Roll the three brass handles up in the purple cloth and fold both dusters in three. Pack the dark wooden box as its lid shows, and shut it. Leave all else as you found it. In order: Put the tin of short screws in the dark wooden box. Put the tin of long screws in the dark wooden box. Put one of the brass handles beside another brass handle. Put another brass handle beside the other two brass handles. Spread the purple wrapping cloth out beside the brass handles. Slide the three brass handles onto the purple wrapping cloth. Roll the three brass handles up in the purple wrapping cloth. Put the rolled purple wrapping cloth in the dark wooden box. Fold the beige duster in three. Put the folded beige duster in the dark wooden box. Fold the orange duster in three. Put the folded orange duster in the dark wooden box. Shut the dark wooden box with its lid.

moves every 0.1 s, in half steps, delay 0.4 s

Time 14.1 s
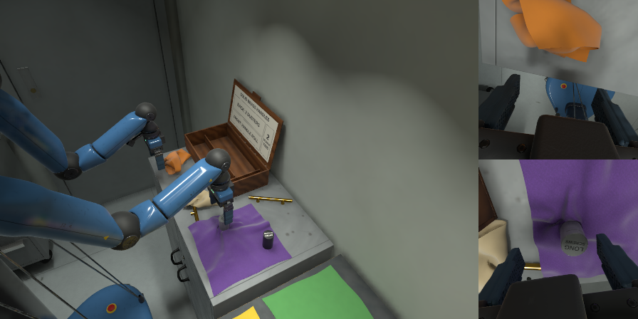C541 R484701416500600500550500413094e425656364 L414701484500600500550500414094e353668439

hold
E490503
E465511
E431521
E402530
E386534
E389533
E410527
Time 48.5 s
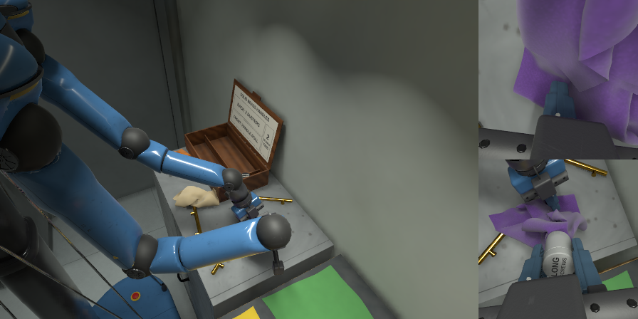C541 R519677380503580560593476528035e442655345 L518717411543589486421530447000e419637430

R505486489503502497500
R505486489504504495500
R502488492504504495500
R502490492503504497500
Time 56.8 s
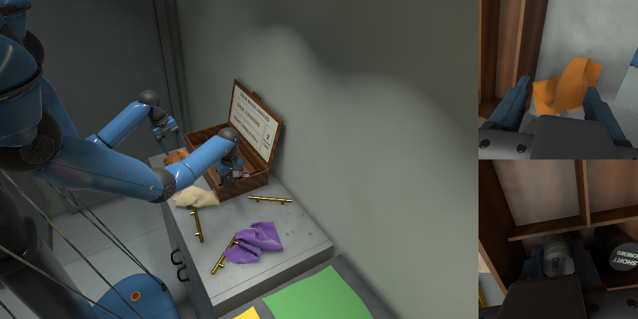C541 R490709455500600500589500546035e444642390 L434691492529596500416525452070e361660441

R500500500500500500515
hold
hold
hold
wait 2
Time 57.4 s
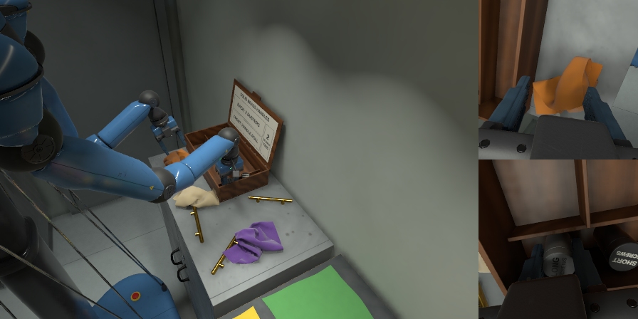C541 R490709455500600500589500546035e444642391 L434691492529596500416525452070e361660441

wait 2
R500458500
R500422500
R498422499
R499438498500502500503
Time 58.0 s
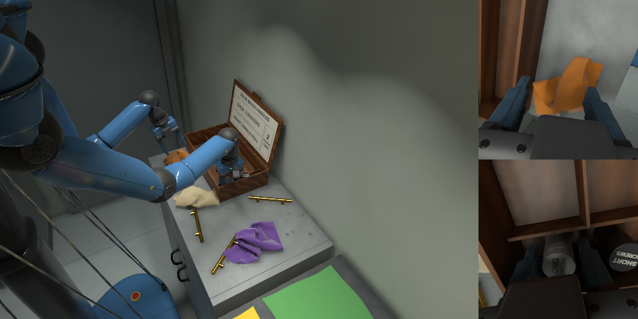C541 R490709455500600500589500546050e444642391 L434691492529596500416525452070e361660441

R502460499500514500500
R507478498502526501500
R510486495502530501500
R513488491502530499494
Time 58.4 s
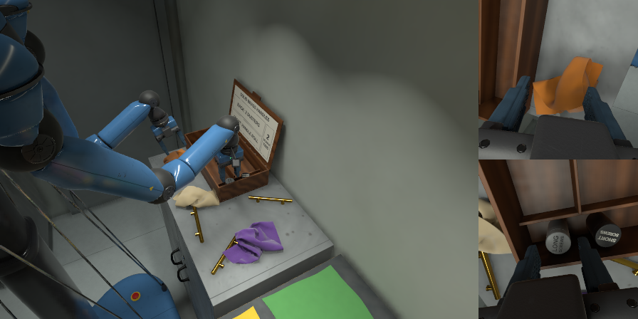C541 R490694455501600500589499546050e444642390 L434691492529596500416525452070e361660441

R518488489502532499500
R521490485502532499492
R522490483502530499500
R524492482502530499500
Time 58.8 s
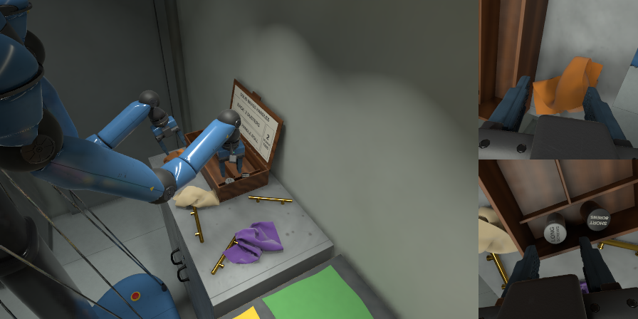C541 R492690454501600502597498526053e445642389 L434691492528596500416525452070e361660441

R528492481502530499500
R528494481502530499500
R528494481502530499500
R528494483502530499497
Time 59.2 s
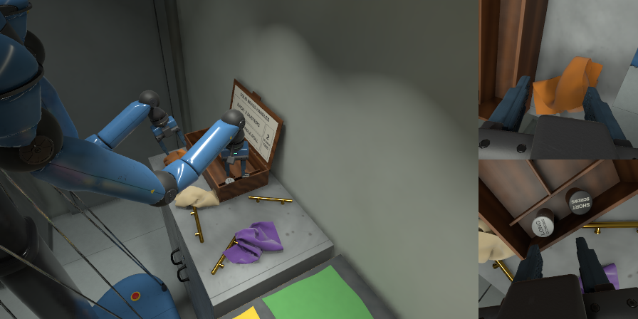C541 R497688451503600503600497502045e446643387 L434691492529596500416525452070e361660441

R530494484503532497500
R529496486501530496506
R527498487501530498500
R526498489502530499500
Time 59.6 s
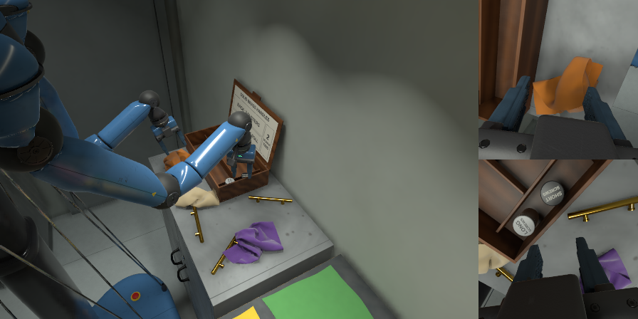C541 R504686447505600504598497478045e449643386 L434691492529596500416525452070e361660441

R523498492502530499500
R520498495502530499500
R520498497504532499500
R517500499504532501503
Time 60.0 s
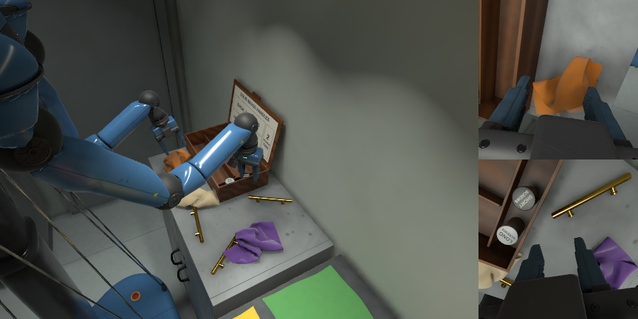C541 R511686443507600504588495453041e451642385 L434691492529596500416525452070e361660441

R517502499502530501500
R516504501502530501497
R516506501504530501500
R516506501504530501494
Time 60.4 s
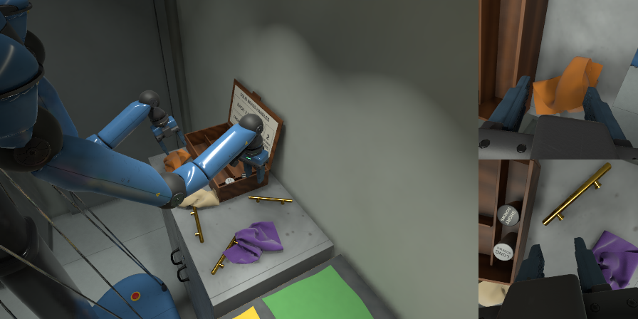C541 R514686443508600505576497435041e453641385 L434691492529596500416525452070e361660441

R516508501502530501500
R516510501502530501500
R518512501504530501500
R518512503503530503500
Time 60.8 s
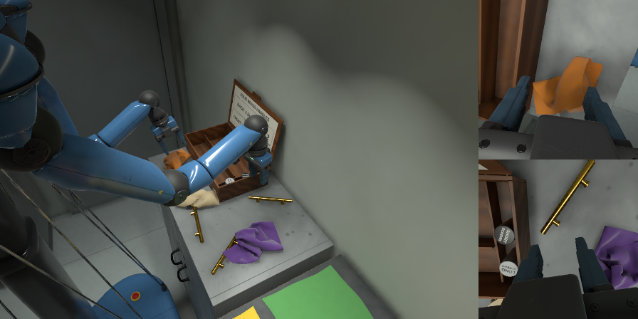C541 R518687443509599505559499419043e455639386 L434691492529596500416525452070e361660441

R515514504501530502500
R515514504502530501500
R516516503504530501503
R516518503504532501500
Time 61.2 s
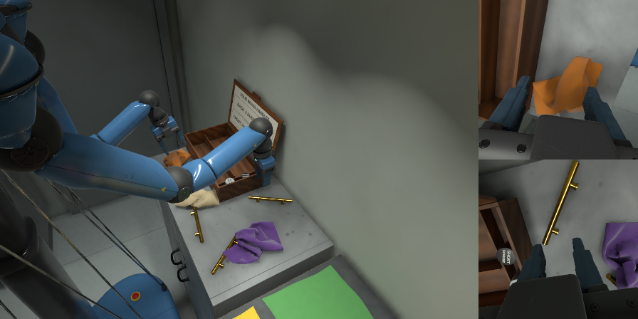C541 R522690443508600505539501408037e458636387 L434691492529596500416525452070e361660441

R517518505502532501500
R517518507502530501497
R516518509504530501500
R515520506504528501500
